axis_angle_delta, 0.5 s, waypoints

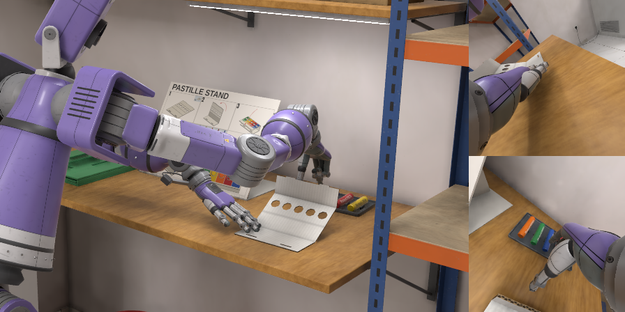R 658 -330 928, -9 0 -100, 100 1 -9, 70, tips 19 -10 124, 15 104 124, 6 45 78, -10 40 71. L 420 -212 826, 0 -17 -98, -1 98 -17, 30, tips 55 -104 74, 27 -143 97, 4 -154 101, -18 -145 98. Base. Camera -1080 -1343 1561, 78 57 -27, 59 -80 2

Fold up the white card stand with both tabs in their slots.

right position: -0.3 0.0 0.2; rotation: 0.41 0.87 -0.27 0.1; gripper: 6.4; thumb: -0.4 0.4 0.0; index: 0.0 -0.3 0.1; middle: 0.0 -0.2 -0.4; ring: 0.0 0.0 -0.4
left position: -0.1 0.6 -1.3; rotation: 0.98 0.17 0.04 3.8; gripper: 1.4; index: 0.0 0.2 0.2; middle: 0.0 2.4 2.0; ring: 0.0 0.2 0.2
